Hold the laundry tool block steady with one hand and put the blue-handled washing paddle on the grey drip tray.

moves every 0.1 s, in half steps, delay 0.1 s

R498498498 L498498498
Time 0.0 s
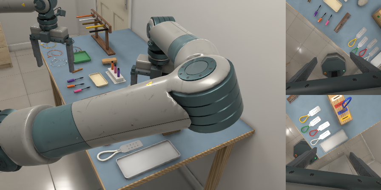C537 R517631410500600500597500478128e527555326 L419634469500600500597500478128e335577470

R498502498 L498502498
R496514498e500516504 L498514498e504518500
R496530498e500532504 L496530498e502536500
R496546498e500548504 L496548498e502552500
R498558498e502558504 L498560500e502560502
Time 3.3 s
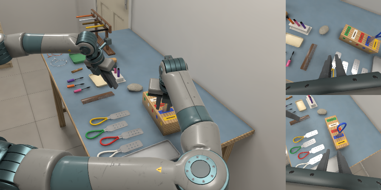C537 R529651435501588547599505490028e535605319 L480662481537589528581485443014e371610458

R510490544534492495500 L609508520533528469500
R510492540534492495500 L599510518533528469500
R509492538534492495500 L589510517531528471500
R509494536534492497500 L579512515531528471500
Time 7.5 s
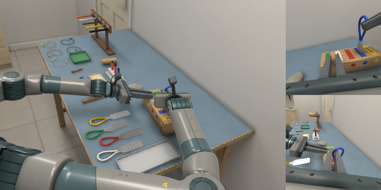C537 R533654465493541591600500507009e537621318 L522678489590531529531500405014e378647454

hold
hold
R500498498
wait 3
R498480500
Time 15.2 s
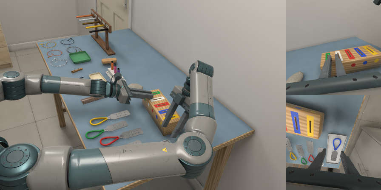C537 R536673424465591480547498412056e539627356 L522678489590531529531500405014e378646454

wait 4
R498498502
hold
hold
hold
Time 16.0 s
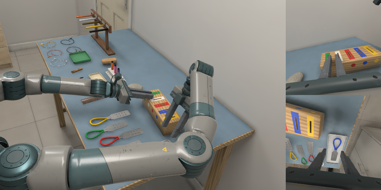C537 R536673424465591480547498412056e539627357 L522678489590531529531500405014e378646454

hold
L492484496
L486458495500500502540
L478422493500500502540
L474400489500500500528
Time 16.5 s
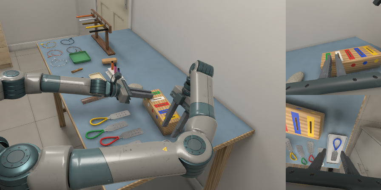C537 R536674424465591479547498412056e539627357 L521676489590532529531500405028e377645455

L472400489
L478416489
L486446493
hold
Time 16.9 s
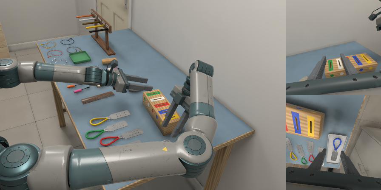C537 R536673424465591480547498412056e539627356 L518660488590532530531500405056e372634460

L496490496
hold
R496498498
hold
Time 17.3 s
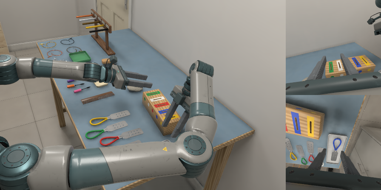C537 R536673424465591479547498412056e539627356 L517657488590532529531500405056e371631460

hold
hold
hold
hold
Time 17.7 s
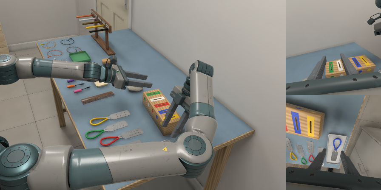C537 R536674424465591479547498412056e539627356 L517657488590532529531500405056e371631460

hold
hold
hold
hold
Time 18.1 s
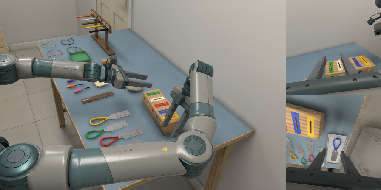C537 R536674424465591479547498412056e539627356 L517657488590532529531500405056e371631460

done
